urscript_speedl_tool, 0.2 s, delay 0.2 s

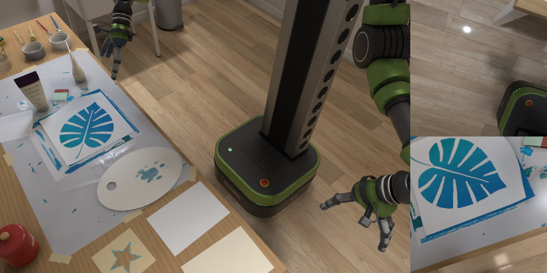R -338 716 922, -42 87 -24, -39 6 92, 126, tips 0 -75 146, 12 74 147, -12 74 147. L 350 731 332, -6 100 -7, -77 0 64, 126, tips 0 75 145, 12 -74 147, -12 -74 147. Camera 918, 0 77 64, 100 1 0

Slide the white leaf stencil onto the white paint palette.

speedl(in_tool([0.033, -0.027, 0.001, 0.15, 0.60, -0.42]), a=5) # right
rq_move(0) # right
set_thumb([0.000, 0.000, 0.000]) # right
set_index([0.000, 0.000, 0.000]) # right
set_middle([0.000, 0.000, 0.000]) # right
speedl(in_tool([0.000, 0.000, 0.000, 0.00, 0.00, 0.00]), a=5) # left
rq_move(0) # left
set_thumb([0.000, 0.000, 0.000]) # left
set_index([0.000, 0.000, 0.000]) # left
set_middle([0.000, 0.000, 0.000]) # left
